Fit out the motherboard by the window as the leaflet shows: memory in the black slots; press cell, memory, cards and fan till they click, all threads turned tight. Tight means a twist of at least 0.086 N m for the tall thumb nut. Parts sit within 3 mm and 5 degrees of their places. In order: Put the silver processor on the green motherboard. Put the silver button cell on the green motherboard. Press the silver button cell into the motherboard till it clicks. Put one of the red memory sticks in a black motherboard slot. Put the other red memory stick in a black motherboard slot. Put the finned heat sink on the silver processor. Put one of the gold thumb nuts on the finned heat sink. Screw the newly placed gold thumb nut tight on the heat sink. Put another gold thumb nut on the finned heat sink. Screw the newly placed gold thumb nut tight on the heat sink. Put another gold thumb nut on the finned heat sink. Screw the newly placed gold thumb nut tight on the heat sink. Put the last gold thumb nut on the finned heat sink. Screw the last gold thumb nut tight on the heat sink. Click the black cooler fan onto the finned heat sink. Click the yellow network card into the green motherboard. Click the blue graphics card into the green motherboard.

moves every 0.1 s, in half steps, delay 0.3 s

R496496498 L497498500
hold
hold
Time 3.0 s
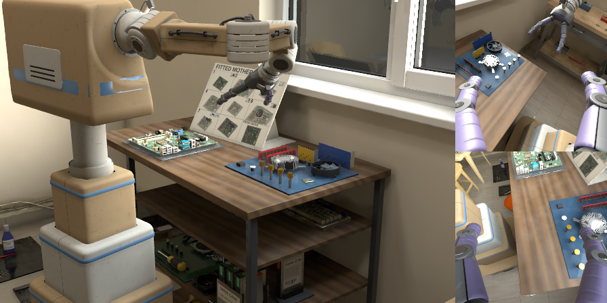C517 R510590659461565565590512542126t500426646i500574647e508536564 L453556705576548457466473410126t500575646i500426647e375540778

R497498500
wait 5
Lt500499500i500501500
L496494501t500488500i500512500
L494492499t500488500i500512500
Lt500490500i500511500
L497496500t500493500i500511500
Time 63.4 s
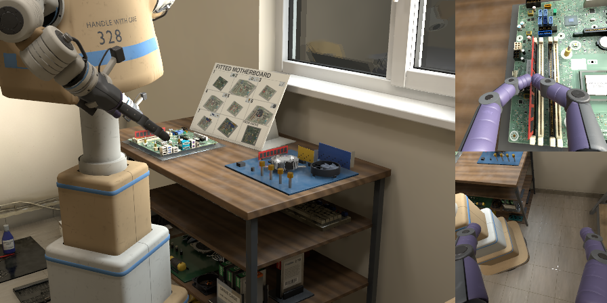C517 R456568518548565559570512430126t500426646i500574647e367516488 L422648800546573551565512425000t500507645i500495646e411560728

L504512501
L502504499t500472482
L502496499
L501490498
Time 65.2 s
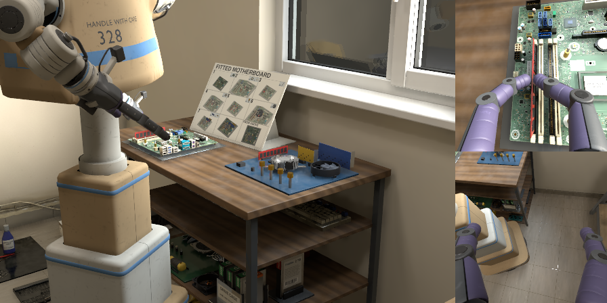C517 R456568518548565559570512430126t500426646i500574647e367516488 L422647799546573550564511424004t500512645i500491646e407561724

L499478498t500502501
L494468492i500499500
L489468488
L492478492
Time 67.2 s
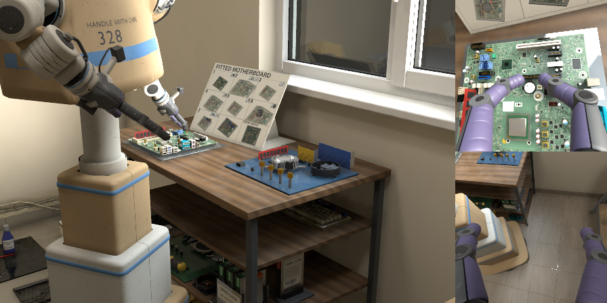C517 R456568518548565559570512430126t500426646i500574647e367516488 L461641783540578548561517422017t500517646i500483647e411576699

L602500456492496514500
L605500453490496514500
L605498453488496513500
L602500454487498515500
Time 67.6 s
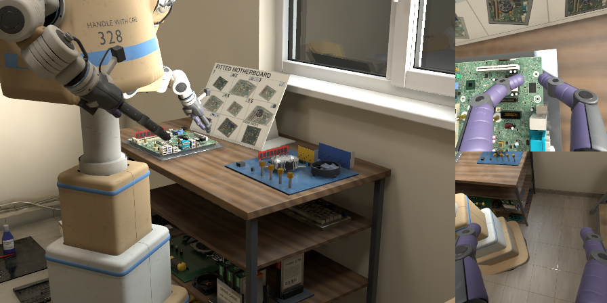C517 R456568518548565559570512430126t500426646i500574647e367516488 L483641773533583545560518422017t500517646i500483647e423583698

L601500452487498515500
L597500452485498515500
L600500449483498516500
L598500449481498515500
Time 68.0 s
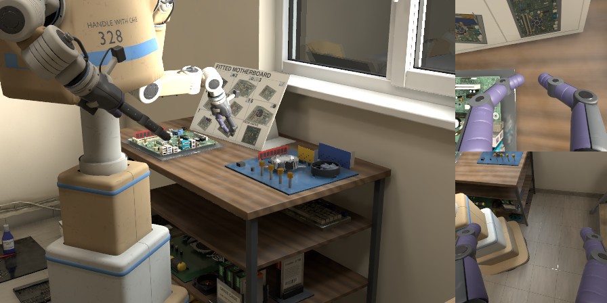C517 R456568518548565559570512430126t500426646i500574647e367516488 L504641763523590538560518422017t500517646i500483647e438585703

L598498449479498515500
L586498454479500515500
L572498458480500513500
L546506471485500508500
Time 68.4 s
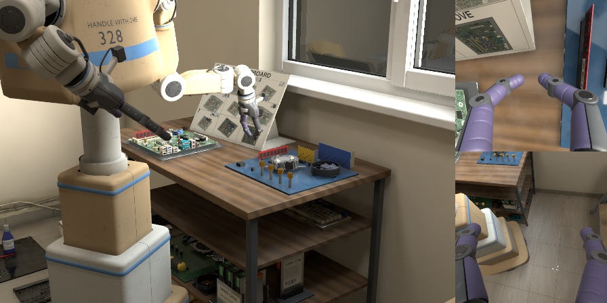C517 R456568518548565559570512430126t500426646i500574647e367516488 L523642753513595529560516421017t500517646i500483647e454585706

L523514486493500504500
L507510496
L502502499498500499500
hold
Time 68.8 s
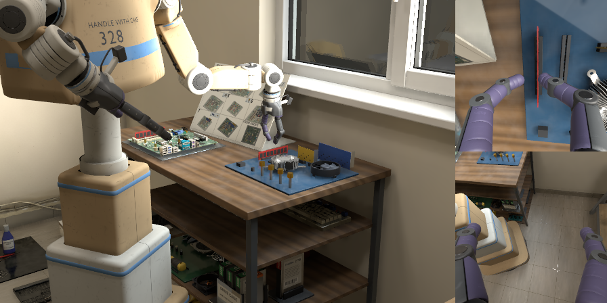C517 R456568518548565559570512430126t500426646i500574647e367515488 L538643743503599516559511420017t500517646i500483647e475580707

hold
hold
hold
L496498501
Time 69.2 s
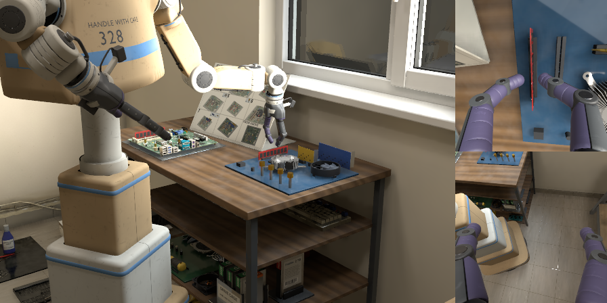C517 R456568518548565559570512430126t500426646i500574647e367515488 L539644743503599515559510420017t500517646i500483647e476579707

L494498500
hold
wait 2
L498508501
L496518501500502500500
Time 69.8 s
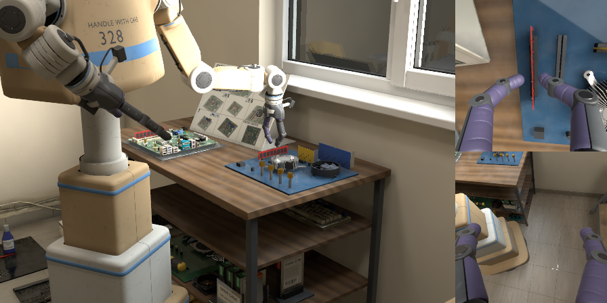C517 R456568518548565559570512430126t500426646i500574647e367515488 L538644743503599515559510420017t500517646i500483647e475580707

L496522501
L498518501e506494510
L499516502
L499514504
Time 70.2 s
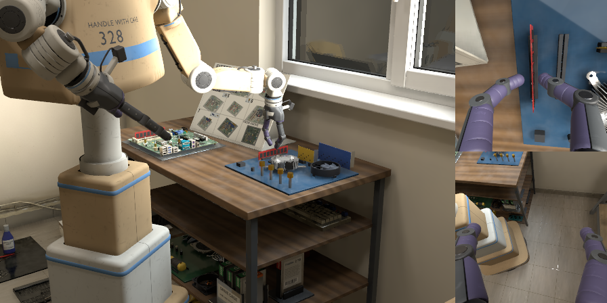C517 R456568518548565559570512430126t500426646i500574647e367515488 L538648743502599515558511419017t500517646i500483647e475579707

L499508502498500499500
hold
hold
hold
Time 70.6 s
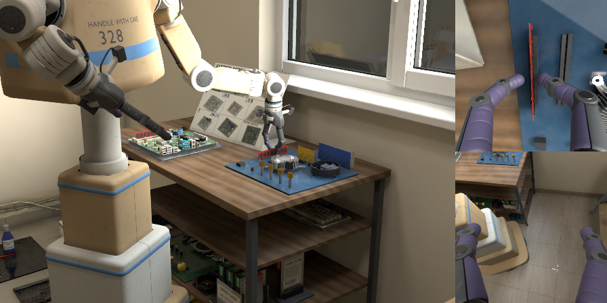C517 R456568518548565559570512430126t500426646i500574647e367515488 L538651743502599514558510419017t500517646i500483647e476578709

L498498501t500495500i500505500
hold
Lt500495500i500505500
Lt500495500i500505500
Lt500495500i500505500
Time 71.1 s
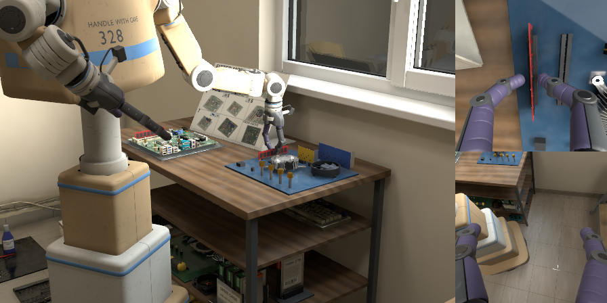C517 R456568518548565559570512430126t500426646i500574647e367515488 L538651743502599514558510419011t500514646i500486647e476578709

Lt500495500i500505500
Lt500495500i500506500
Lt500489494i500517491
Lt500478486i500533477
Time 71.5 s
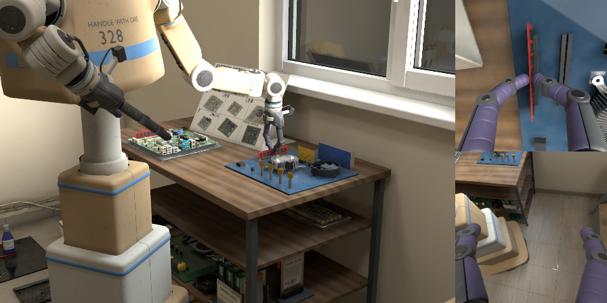C517 R456568518548565559570512430126t500426646i500574647e367515488 L538651743502599514558510419001t500509646i500491647e476578709

Lt500470478i500543463
Lt500471480i500542466
hold
L498494501
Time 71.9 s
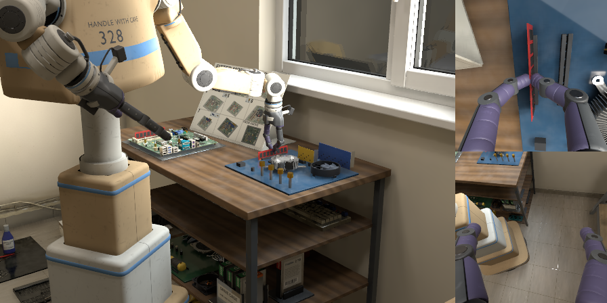C517 R456568518548565559570512430126t500426646i500574647e367515488 L538651743502599514558510419000t500506645i500494646e476578709

L498488501
L498482499
L498476499
L499472502
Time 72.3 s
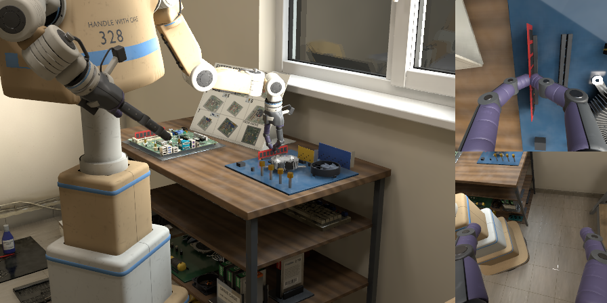C517 R456568518548565559570512430126t500426646i500574647e367515488 L538650743502599514558510419000t500505645i500494646e476578709

L499466502
L498472499
L498484499
hold
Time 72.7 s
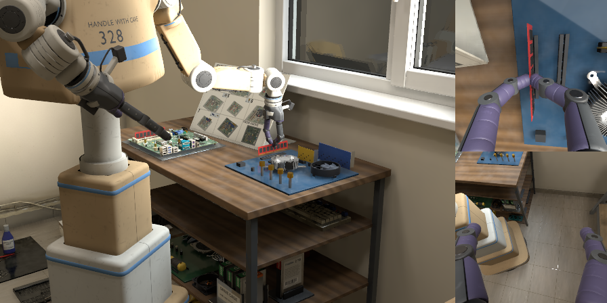C517 R456568518548565559570512430126t500426646i500574647e367515488 L538645743503599514558510419000t500505644i500494646e475579708

hold
hold
L490490507504498499500
L477480514507494496500
L460470522512492495500
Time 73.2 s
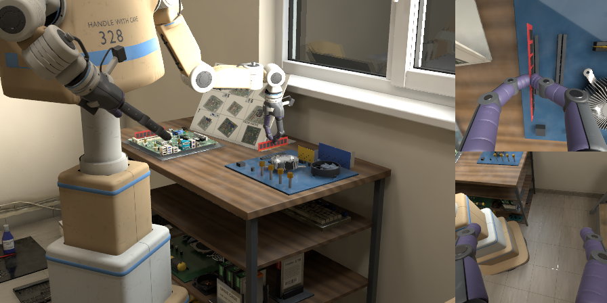C517 R456568518548565559570512430126t500426646i500574647e367515488 L538643743502599514558510419000t500505644i500494646e475579708

L447464533516490494500
L430466541521490493500
L416468549523490492500
L407476551523494492500
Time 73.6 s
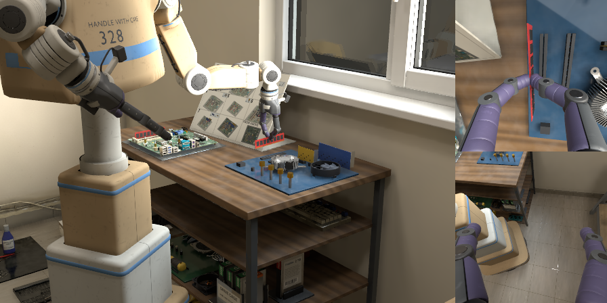C517 R456568518548565559570512430126t500426646i500574647e367515488 L533639747504598521562514422000t500505644i500494646e466582707

L407482551523498494500
L403488549522500496500
L403492548521504498500
L403494548519506499500e401478503
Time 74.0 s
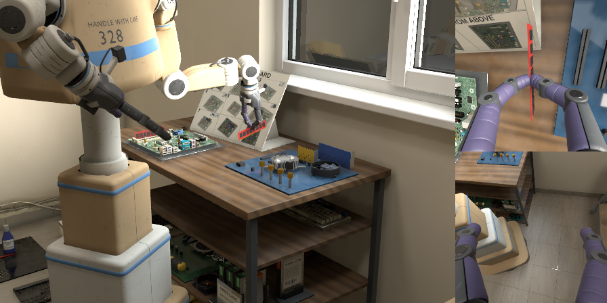C517 R456568518548565559570512430126t500426646i500574647e367515488 L518633756508594534567521428000t500505644i500494646e451584708

L402496547517506499500e404472500
L400498546515508500500
L400498546513508499500
L400498544510508501500e434476475
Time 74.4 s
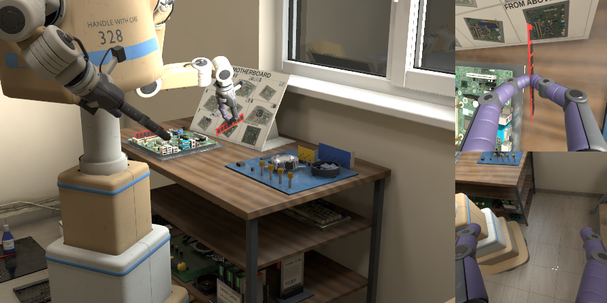C517 R456568518548565559570512430126t500426646i500574647e367516488 L495631767512586549565531431000t500505644i500494646e425580709

L403498543508508502500e443474482
L398500544503508505500e453474491
L401502543496506505500e462472502
L399504542490504506500e468470518
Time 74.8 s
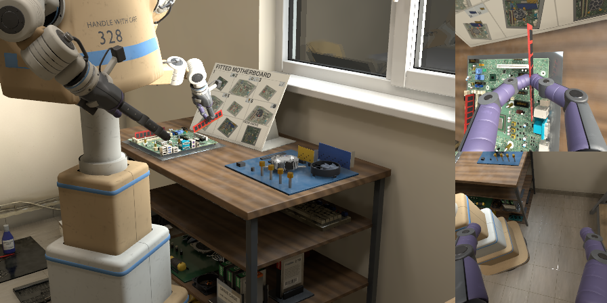C517 R456568518548565559570512430126t500426646i500574647e367516488 L474631777515582556561537430000t500505644i500494646e411575705

L399508540485502508500e476466535
L404514539478498510500
L406518538472494511500
L416522532466492511500
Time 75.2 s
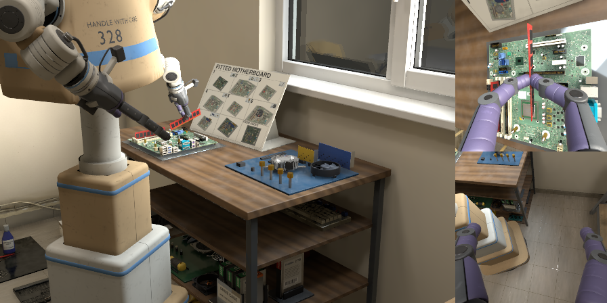C517 R456568518548565559570512430126t500426646i500574647e367516488 L453631785514584552557537426000t500505644i500494646e404568708

L430526526465492513500
L446528520468490512500
L461528514474492509500
L477528506484494506500
